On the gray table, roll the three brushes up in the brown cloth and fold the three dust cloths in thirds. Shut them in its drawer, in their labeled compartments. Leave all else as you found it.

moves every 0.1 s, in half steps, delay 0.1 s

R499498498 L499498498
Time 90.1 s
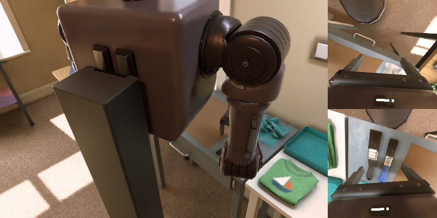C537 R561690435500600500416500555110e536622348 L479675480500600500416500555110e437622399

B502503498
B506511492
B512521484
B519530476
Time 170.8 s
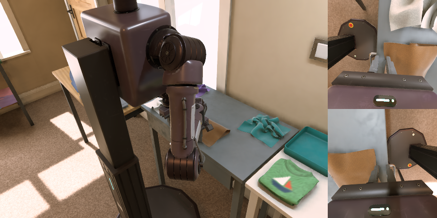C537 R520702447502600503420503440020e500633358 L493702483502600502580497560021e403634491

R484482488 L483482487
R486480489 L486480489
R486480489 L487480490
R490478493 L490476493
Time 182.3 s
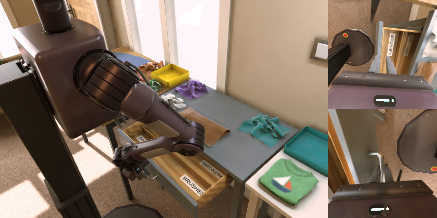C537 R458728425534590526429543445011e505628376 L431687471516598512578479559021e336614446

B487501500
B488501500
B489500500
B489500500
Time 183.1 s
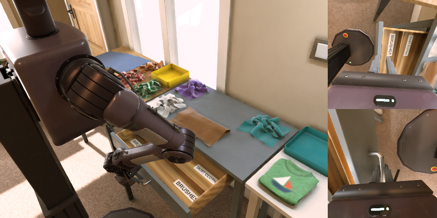C537 R450728419534590526429543445011e498628371 L423687466516598512578480559021e328614441

B494500500
B495500500
B495500500
B496500500
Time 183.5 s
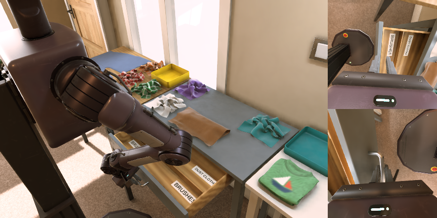C537 R448728418534590526429543445011e496628369 L421687464516598512578480559021e327614439

B497500500
B498500500
hold
hold
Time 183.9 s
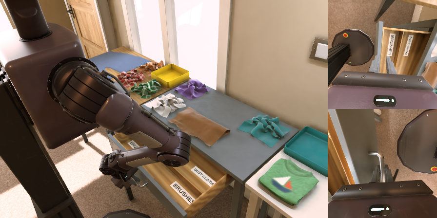C537 R447728417534590526429543445011e495628369 L420687463516598512578479559021e325614438

hold
R498500499500500500500 B499500500
B497500500
B494500500
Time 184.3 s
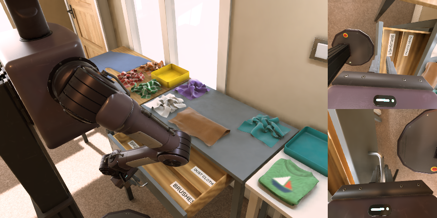C537 R447728417534590526429543444011e495628369 L420687464516598512578480559021e325614438

B491500500
B488500500
B486500500
B486500500
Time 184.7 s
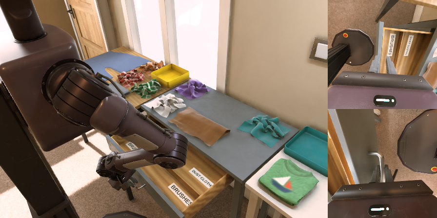C537 R443728414534590526429543444011e491628365 L416687460516598512578480559021e321614435

B487501500
B489501500
B491500500
B493500500
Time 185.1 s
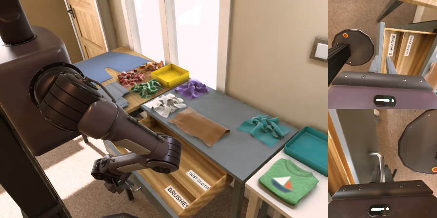C537 R441728412535590526429543445011e487627363 L412687458516598512578480559021e317614432

R496500495500500500500 B502500500
hold
hold
hold
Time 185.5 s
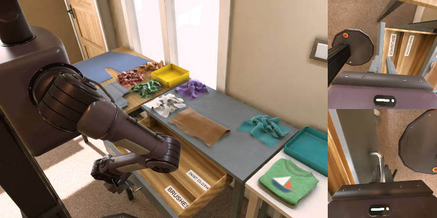C537 R441728412535590526429544445011e487627363 L412687458516598512578480559021e317614433

hold
hold
hold
hold
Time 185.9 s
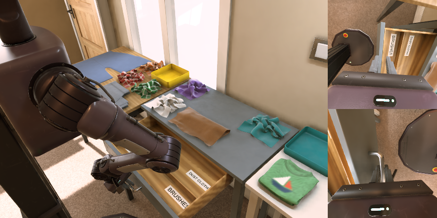C537 R441728412535590526429544445011e487627363 L412687458516598512578479559021e317614433

hold
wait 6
R500500497500500500515
hold
hold
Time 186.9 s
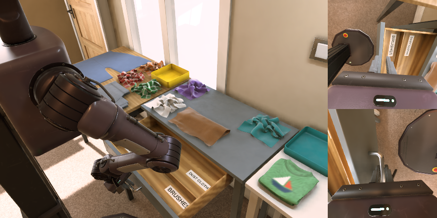C537 R441728412535590526429543445014e487627363 L412687458516598512578480559021e317614433

hold
R500498500
hold
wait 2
R494486495
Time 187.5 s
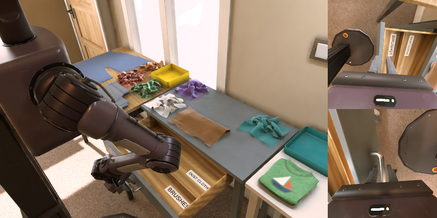C537 R441728412535590526429543444026e487627363 L412687458516598512578480559021e317614433

R489474491
R489468489
R489468489
R489470489
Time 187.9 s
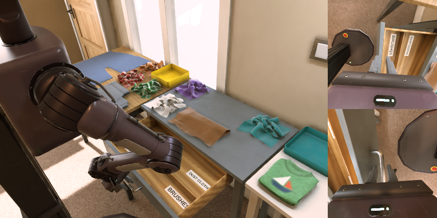C537 R439724411535590526429543444026e489627362 L412687458516598512578479559021e317614433

R489472491
R492482494
hold
hold
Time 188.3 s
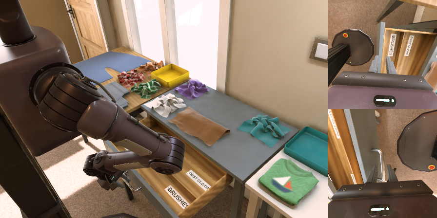C537 R437718409535590526429543444026e490626361 L412687458516598512578480559021e317614433

hold
R505472491496500505540 L506498499500500500540
R509444485493502512540 L513498500500500500540
R512434481492502514540 L517498498500500500540
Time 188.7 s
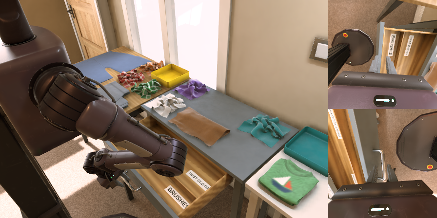C537 R437714408532592524428540444026e491626358 L413686458517598512578479559021e318615432

R512436481490500513540 L517500498500500500540
R511436483490500513540 L516500499501500498540
R513438487493502512540 L516498502500500500538
R533454503493502509536 L528498504
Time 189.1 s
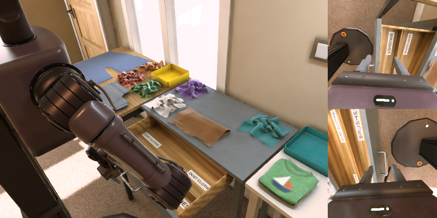C537 R441698404521596517423527442066e487627330 L418686458517598512578479559081e322619432

R555474520494500508500 L543500500498500503500
R565484527495498506500e394524438 L550500501497500508500
R570482531495500506500e383528465 L553500500497500508500
R572480531494500508500 L554500502496500505500
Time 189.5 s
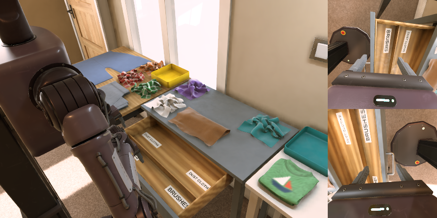C537 R454693410515598512422519441090e462633315 L428687459512599510579484560090e335630430

R575480530494500508500 L554498502494500505500
R577480531492502507500 L557498501494500505500
R578480533492502507500 L559498502495500506500
R575484537495500506500 L559500508498500506500
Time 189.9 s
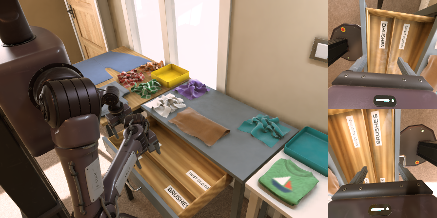C537 R471689417508599507420511440090e439640328 L441687459508600506579490560090e352638429

R564492542496500505500 L565500517498500503500
R559496545 L569500525
R559496545499500502500 L570500527499500502500
R557496544499500502500 L570500527498500503500
